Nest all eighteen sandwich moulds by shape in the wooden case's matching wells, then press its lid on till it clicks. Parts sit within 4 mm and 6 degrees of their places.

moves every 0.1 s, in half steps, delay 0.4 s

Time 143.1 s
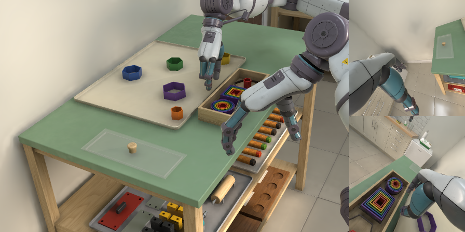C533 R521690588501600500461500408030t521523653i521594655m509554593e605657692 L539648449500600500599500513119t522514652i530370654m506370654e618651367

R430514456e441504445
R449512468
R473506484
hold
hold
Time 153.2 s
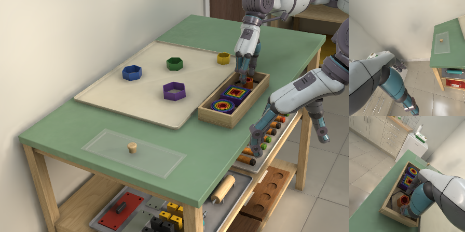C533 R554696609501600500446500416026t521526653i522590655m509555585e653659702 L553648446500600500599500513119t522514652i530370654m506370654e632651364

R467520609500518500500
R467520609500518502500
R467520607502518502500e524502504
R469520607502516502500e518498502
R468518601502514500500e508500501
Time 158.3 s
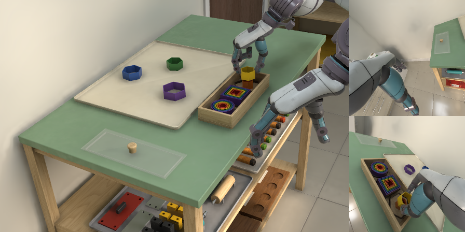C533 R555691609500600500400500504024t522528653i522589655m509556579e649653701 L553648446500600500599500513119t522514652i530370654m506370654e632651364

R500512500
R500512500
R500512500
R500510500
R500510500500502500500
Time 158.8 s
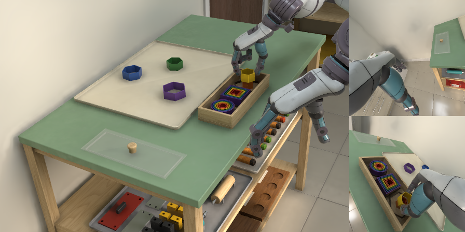C533 R555694609500600500400500505024t522528653i522589655m509556579e650654701 L553648446500600500599500513119t522514652i530370654m506370654e632651364

R500512500
R500512500
R500512500
R500512500
R500512500
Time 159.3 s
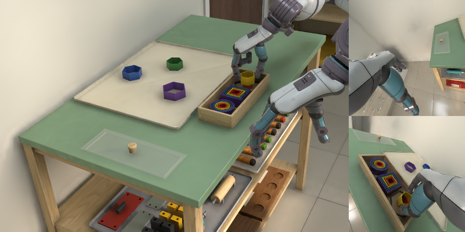C533 R555697609500600500400500506024t522528653i522589655m509556579e650655701 L553648446500600500599500513119t522514652i530370654m506370654e632651364

R500510500
R500510500
R500510500
hold
hold
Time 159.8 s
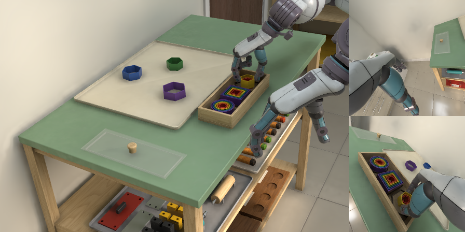C533 R555700609500600500400500506024t522528653i522589655m509556579e650657701 L553648446500600500599500513119t522514652i530370654m506370654e632651364

hold
R500502500t500504499i500495499
Rt500499500i500499500
R500502500i500501500
R500502500
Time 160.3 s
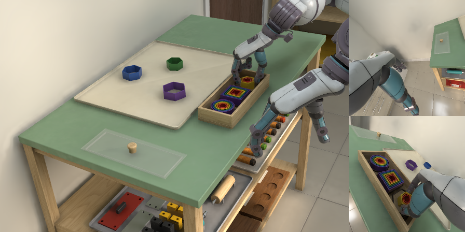C533 R555701609500600500400500506024t522528653i522589655m509556579e650658701 L553648446500600500599500513119t522514652i530370654m506370654e632651364

Rt500499500i500501500
Ri500501500
R500494500t500495500i499505500m500500501
R500486500m500499506
R500468500i500503500m500498509e498478498
R496450502t500499500i500500499m500498509e496474498
R481434514500494500500t500496500i500503500m500500507e498474498
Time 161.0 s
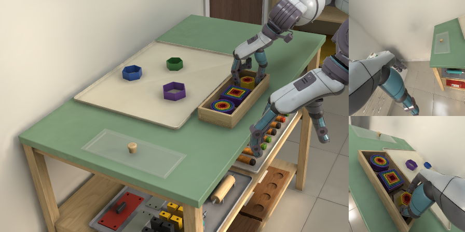C533 R555702609500600500400500506028t521525653i522591655m509556579e650658701 L553648446500600500599500513119t522514652i530370654m506370654e632651364

R462434529500490500500t500493500i500507500m500501505
R436454550500486500500t500492500i500508500
R419484563500482500500i500505500
R410508570500480500500
R408514572500482500500e484508495
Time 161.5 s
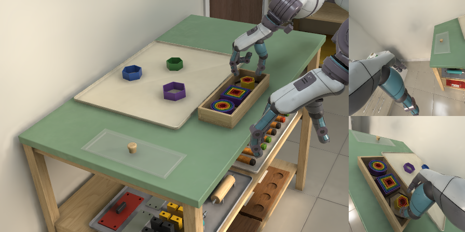C533 R553692610500600500400500505034t521520653i521596654m509554590e650653701 L553648446500600500599500513119t522514652i530370654m506370654e632652364

R408514570500482502500e482506496
R408512570500482502500e473504492
R410514570500482502500
R408514572500482502500
R408516572500482502500
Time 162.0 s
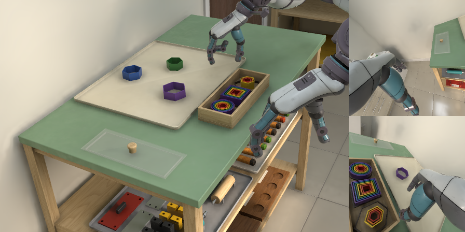C533 R534688625501600500401501490046t521513653i521603655m509555592e647654700 L553648446500600500599500513119t522514652i530370654m506370654e632652364

R408518570500482502500
R409518568500484504500e442508477
R415520565502486504500e442508475
R430516556502492502500e454506478
R449514540e460502481
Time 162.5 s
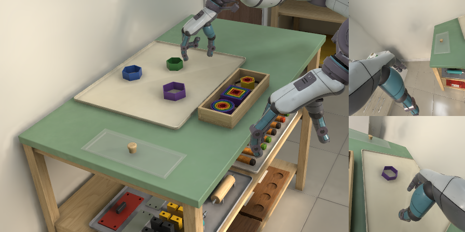C533 R511691643501600499404501474046t521513653i521603655m509555592e637656697 L553648446500600500599500513119t522514652i530370654m506370654e632651364

R472506522e479500490
hold
hold
hold
hold
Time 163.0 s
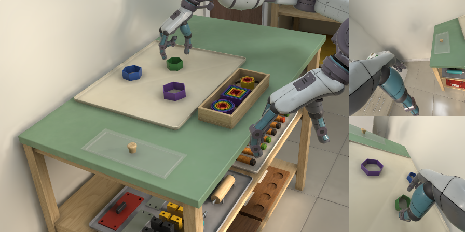C533 R491696657501600499407500464046t521513653i521603655m509555592e624658691 L553648446500600500599500513119t522514652i530370654m506370654e632651364

R502518500
R506534501500498500500t500504500i500498500
R506546501t500507500i500495500
R502540500i500495500
R500526498t500505500i500495500
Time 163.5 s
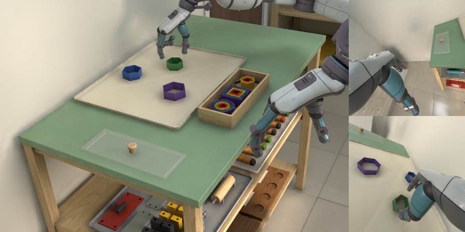C533 R490696658500600500407500464046t521513653i521603655m509555592e623658691 L553648446500600500599500513119t522514652i530370654m506370654e632651364

R500510498t500503500i500495500
Rt500503500i500495500
R500500500t500503500i500495500
Rt501500500i500499500
Rt501504500i501496500m500500499
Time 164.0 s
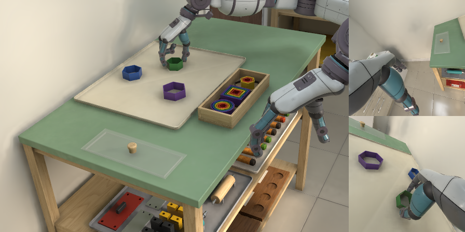C533 R491704659500600500407500463036t521519653i521598655m509555592e625662691 L553648446500600500599500513119t522514652i530370654m506370654e632651364

Rt500508499i501492499m500499496
R500496500t500509499i501491499
R500478500t500510499i501490499m500500496
R504454498500502500500m500500496e498478500
R513428489500506500500m500500496e506466503
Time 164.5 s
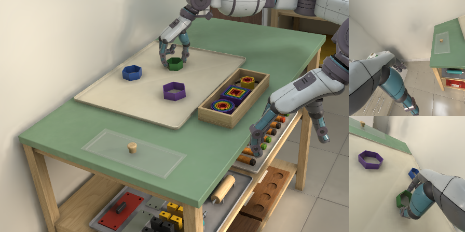C533 R491704658500600500407500463033t522521653i522594655m509555592e625662691 L553648446500600500599500513119t522514652i530370654m506370654e632651364

R530416477500510500500t501510499m500500496e521462510
R557434457500514500500e540472519
R579466441500516500500m500500496e556484525
R590488430500516500500e564488527
R592498430500518500500
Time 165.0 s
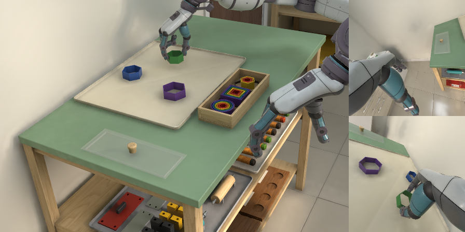C533 R492694657500600500406500466031t521522653i522593655m509554585e625659692 L553648446500600500599500513119t522514652i530370654m506370654e632651364

R592500428500518498500m500501498
R590502428498516498500
R590502428498516498500
R592502428498516498500e533494509
R592502428500518498500e527490508
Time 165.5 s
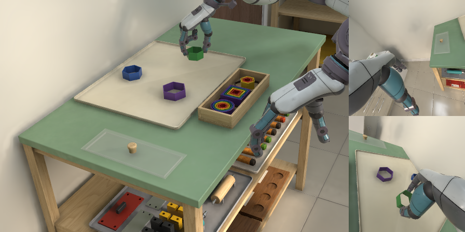C533 R513687642499600501402499480031t521522653i522593655m509554580e638654697 L553648446500600500599500513119t522514652i530370654m506370654e632651364

R592506428500518498500e518492504
R590512428500516498500e512492503
R585516433500512498500
R570518444500508498500
R551516460
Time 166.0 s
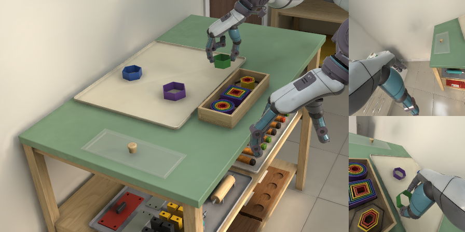C533 R536687624499600500400499496032t521522653i522593655m509555579e648653700 L553648446500600500599500513119t522514652i530370654m506370654e632651364

R526510478
R509504493
hold
hold
hold
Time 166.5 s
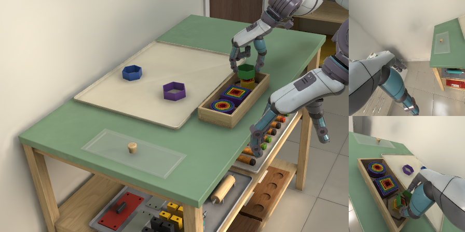C533 R554691610499600500400499504032t521522653i522593655m509555579e650653701 L553648446500600500599500513119t522514652i530370654m506370654e632651364

R500502498498500498500
R498504498498502496500
R498508500498502494500
R498510500
R500512500
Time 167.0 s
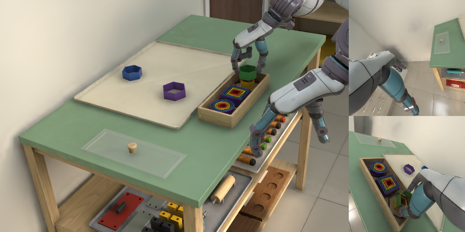C533 R555691609499600500400499503032t521522653i522593655m509555579e650653701 L553648446500600500599500513119t522514652i530370654m506370654e632651364

R500512500
R500512500
R500512500
R500512500
R500512500
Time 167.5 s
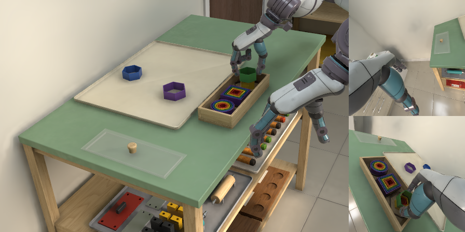C533 R554694609502600499400502504032t521522653i522593655m509555579e649654701 L553648446500600500599500513119t522514652i530370654m506370654e632651364

R500512500
R500510500
R500510500
R500512500500498502500
R500514500
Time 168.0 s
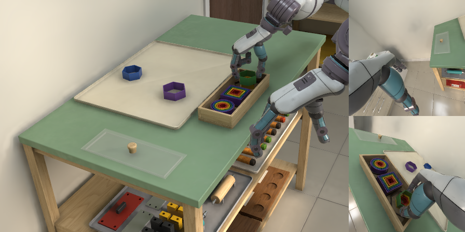C533 R554697609502600499400502504032t521522653i522593655m509555579e649655701 L553648446500600500599500513119t522514652i530370654m506370654e632651364

R500512500e504500502
R500512500e502496500
R500512500
R500508500
R502506500
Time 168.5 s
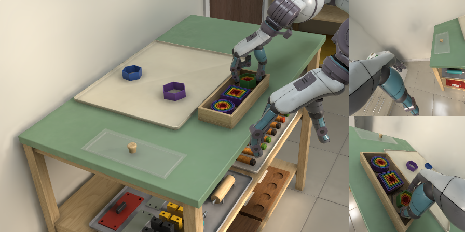C533 R554700609502600499400502503032t521522653i522593655m509555579e650656701 L553648446500600500599500513119t522514652i530370654m506370654e632651364

hold
hold
hold
R500498500t500505499i500495499
Rt499500500i500499500
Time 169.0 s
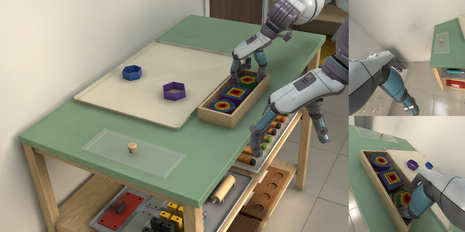C533 R555702609501600499400502504032t521522653i522593655m509555579e651656701 L553648446500600500599500513119t522514652i530370654m506370654e632651364

Rt500499500i500501500
hold
Rt500499500i500501500
R500498500i500501500
R500496500t500495500i500505500m500500501
R500490500i500505500m500499507
R500474500t500497500m500500507
R498454502t501500500i500501500m500500508
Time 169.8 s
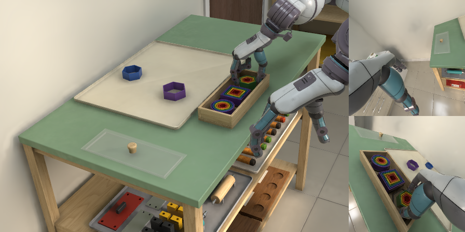C533 R555702609501600499400502503035t521520653i521595655m509555579e651656701 L553648446500600500599500513119t522514652i530370654m506370654e632651364

R483436507t500497500i500503500m500500507
R461430513t500494500i500506500m500500506
R432450522t500492500i500508500e463480489
R408478532i500505500e455490486
R397500537e452496484
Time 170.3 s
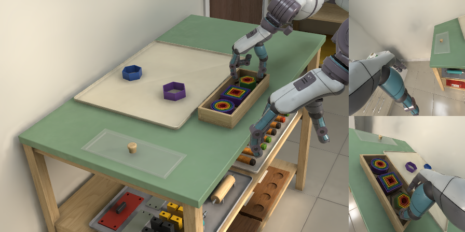C533 R554695609501600499400501503041t522516653i521600655m509555588e650655701 L553648446500600500599500513119t522514652i530370654m506370654e632651364

R395506537500502502500t500499500
R397506537
R397510537
R395508537e448504478
R395510537e448498476
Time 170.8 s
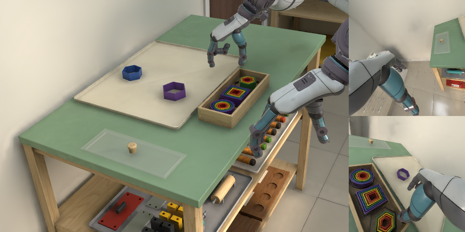C533 R534687616502600498400502503053t522508653i521608655m509555592e641651698 L553648446500600500599500513119t522514652i530370654m506370654e632652364

R395510537502502504500
R395508537
R395510537
R395510537e441504465
R395512537e443500463
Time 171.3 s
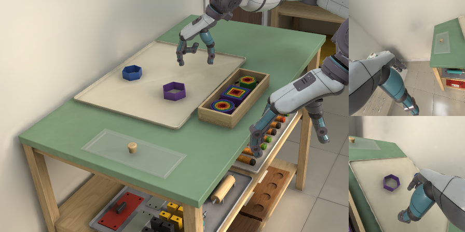C533 R508689625502600498400502504053t521507653i521608655m509555592e627652693 L553648446500600500599500513119t522514652i530370654m506370654e632651364

R395508537e438500457
R397510537e438504453
R397512537502502504500e435506447
R397516535e435508441
R400518532e437508437
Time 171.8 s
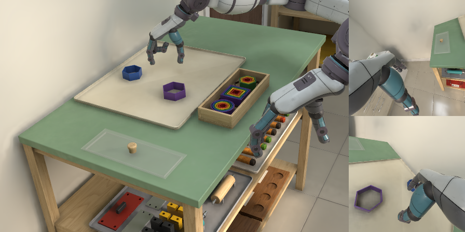C533 R481691635502600499400502505053t521507653i521608655m509555592e612653684 L553648446500600500599500513119t522514652i530370654m506370654e632652364

R420518529502500504500e443506445
R442514521
R469508513
hold
hold
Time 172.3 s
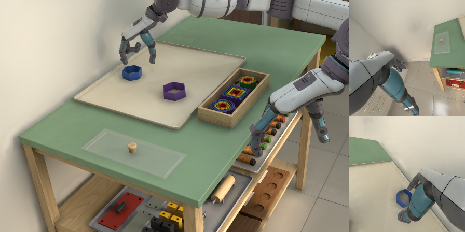C533 R456694643501600499400501505053t521507653i521608655m509555592e594654669 L553648446500600500599500513119t522514652i530370654m506370654e632651364

hold
hold
hold
R500516498
R500534496t500502500
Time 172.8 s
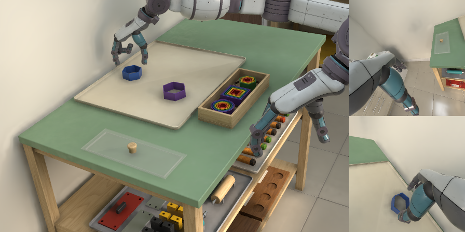C533 R450696646500600500400500505053t521507653i521608655m509555592e588655663 L553648446500600500599500513119t522514652i530370654m506370654e632651364

R500546496t500505500i500497500
R500540498
R500524500t500504500i500497500
R500510500t500504500i500496500
Rt500504500
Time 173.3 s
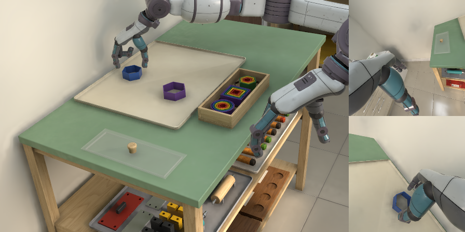C533 R450700645500600500400500505052t521508653i521608655m509555592e589656663 L553648446500600500599500513119t522514652i530370654m506370654e632651364

Rt500504500i500496500
Rt500504500i500496500
Rt500504500i500496500
Rt500502500i500498500
R500496500t500505500i501495500m500500497
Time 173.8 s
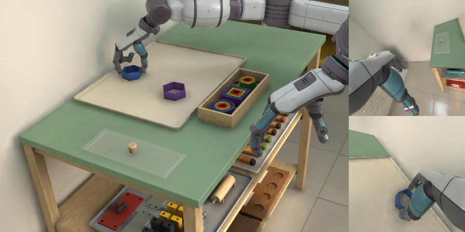C533 R450704645500600500400500505043t522515653i521602655m509555592e589659663 L553648446500600500599500513119t522514652i530370654m506370654e632651364

R500478500t500509499i501492499m500499496
R502456500m500500496e500474500
R514430495500498500500t501510499i501490499m500500496e507462507
R529418490t501510499m500500496e520460518
R560432479500496500500m500500496e542474543
R588460473500496500500m500500496e563488563
R604488467500494498500e576500570
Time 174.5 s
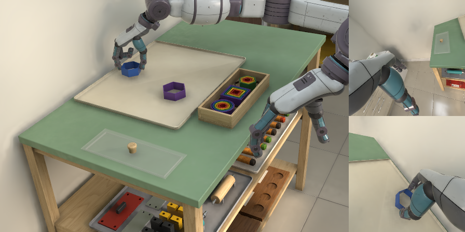C533 R450699645500600500400500505039t521518653i521600655m509555588e589657663 L553648446500600500599500513119t522514652i530370654m506370654e632651364

R605498465498494498500m500500496e574502564
R605504463498494498500e573504558
R605502463498494498500e568504550
R607500463498494496500m500501498e566502545
R607502465500494496500e566500541
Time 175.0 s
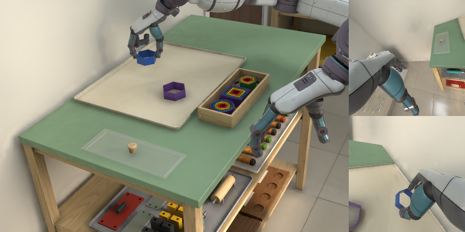C533 R469687639499600501400499501038t521518653i521600655m509555582e601651675 L553648446500600500599500513119t522514652i530370654m506370654e632651364

R607502465500494496500
R607504463498494498500
R607504463498494498500
R607504463500494496500e558498527
R605500463500494496500e558494525
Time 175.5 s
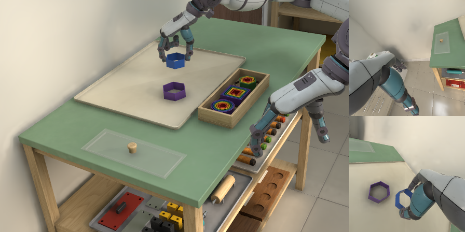C533 R496687629499600501400499497039t521518653i521600655m509556578e619652688 L553648446500600500599500513119t522514652i530370654m506370654e632651364

R605502463498494496500e558498523
R607504465498494498500e560500521
R607508465500494498500e558502519
R603512465e556500517
R597516466498496496500
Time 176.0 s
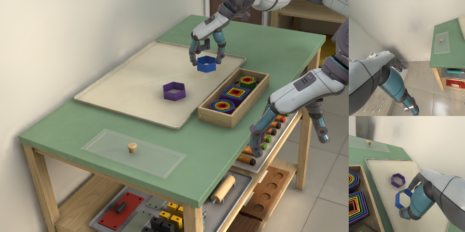C533 R523687620499600501400499492039t521518653i521600655m509556578e635653696 L553648446500600500599500513119t522514652i530370654m506370654e632651364

R580518471
R558516479
R531510489500500498500
R512506495
hold
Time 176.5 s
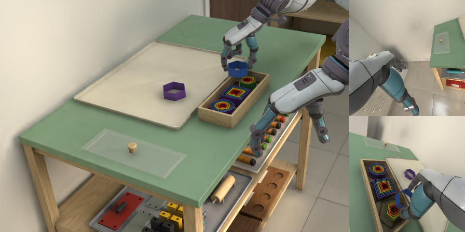C533 R549690611499600500401499488039t521518653i521600655m509556578e650653701 L553648446500600500599500513119t522514652i530370654m506370654e632651364

hold
hold
hold
R500504500498500498500
R500508498
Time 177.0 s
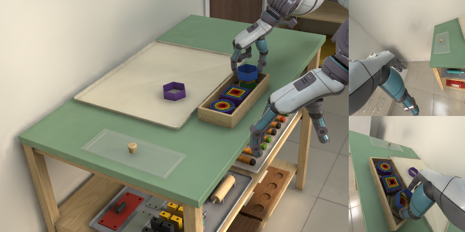C533 R555691609500600500401500488039t521518653i521600655m509556578e653654702 L553648446500600500599500513119t522514652i530370654m506370654e632651364

R500510500498498498500
R500510500
R500510500
R500510500
R500510500
R500512500
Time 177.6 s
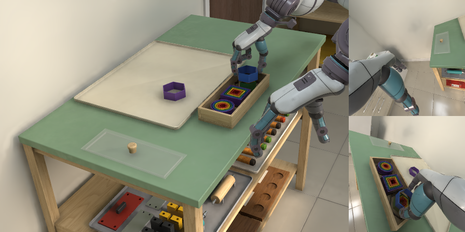C533 R555693609501600499401501487039t521518653i521600655m509556578e653655702 L553648446500600500599500513119t522514652i530370654m506370654e632651364

R500512500
R500512500
R500510500
R502510500
R500510502
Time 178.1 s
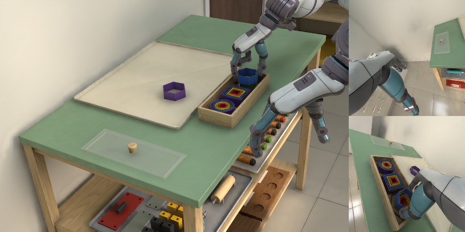C533 R555695609501600498401501487039t521518653i521600655m509556578e654656702 L553648446500600500599500513119t522514652i530370654m506370654e632651364

R500512502
R500512500
R500512500
R500510500
R500510500e502494500
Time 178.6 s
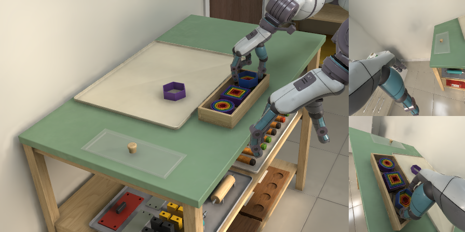C533 R555698609501600498401501487039t521518653i521600655m509556578e654657702 L553648446500600500599500513119t522514652i530370654m506370654e632651364

R500510500e502494500
R500508500e502498500
Re500506500
Rt502510499
R500502500500502500500
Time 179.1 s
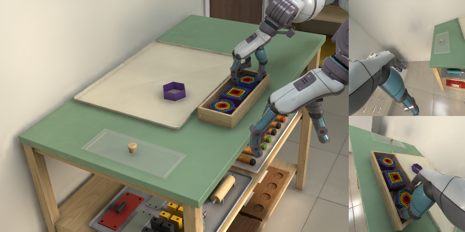C533 R555701609501600498401501487039t521518653i521600655m509556578e655657702 L553648446500600500599500513119t522514652i530370654m506370654e632651364

R500500500
hold
Rt501507500i501493500
R500502500t500502500i500497500
Rt500499500i500501500
